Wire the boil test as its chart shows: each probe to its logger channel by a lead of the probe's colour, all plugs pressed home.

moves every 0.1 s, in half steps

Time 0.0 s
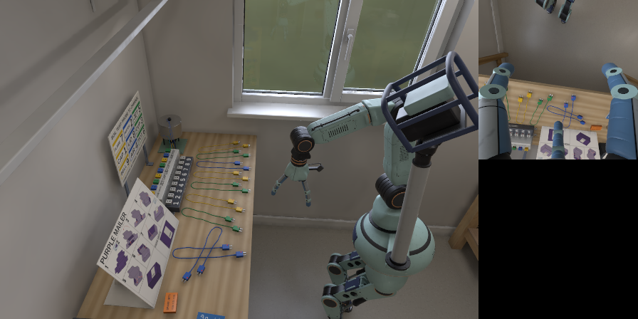C539 R558734493499600500459500409142t500418647i571541647m429541647e641646503

hold
B503499501
B509498504
B518497509
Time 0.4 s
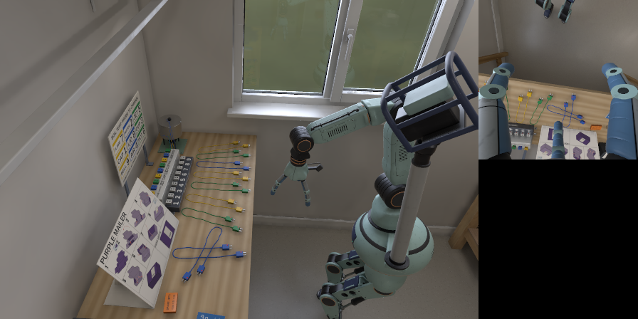C539 R557734494499600500460500408142t500418647i571541647m429541647e640646504

B528495514
B538493518
B545491521
B552491524
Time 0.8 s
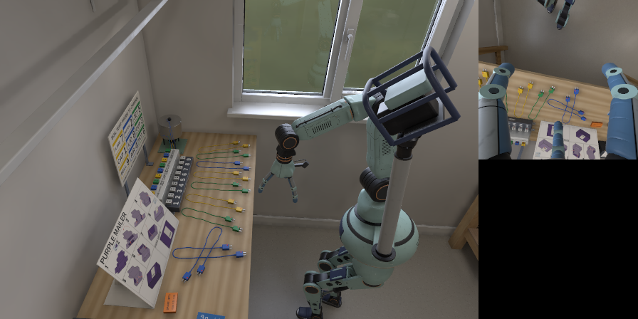C539 R543734498499600500465500406142t500418647i571541647m429541647e627646512

B558490527
B562489529
B566488531
B568488532
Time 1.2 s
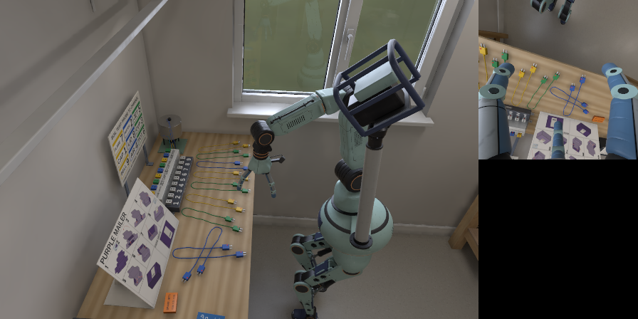C539 R520734503499600500474500404142t500418647i571541647m429541647e604646524

B567489532
B568489533
B567489532
B562489529
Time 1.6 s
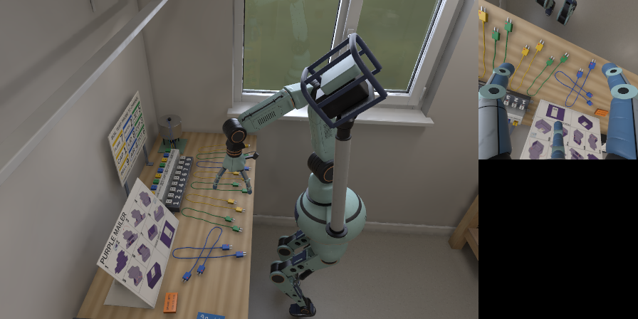C539 R496734506499600500483500401142t500418647i571541647m429541647e577646535

B558490527
B552491525
B545492522
B538492518
